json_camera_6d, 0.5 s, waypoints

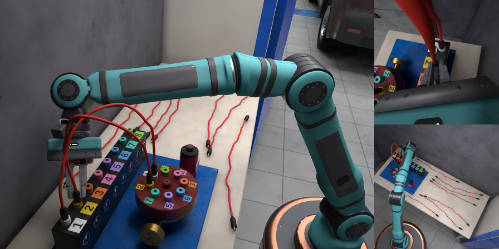R -246 152 736, 6 99 -8, -98 4 -20, 14. Base. Camera 704, 7 -82 -56
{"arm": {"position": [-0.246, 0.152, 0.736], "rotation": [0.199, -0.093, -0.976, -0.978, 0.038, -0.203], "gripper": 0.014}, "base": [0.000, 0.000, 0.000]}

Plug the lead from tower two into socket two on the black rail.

{"arm": {"position": [-0.246, 0.152, 0.736], "rotation": [0.197, -0.105, -0.975, -0.978, 0.048, -0.203], "gripper": 0.000}, "base": [0.000, 0.000, 0.000]}
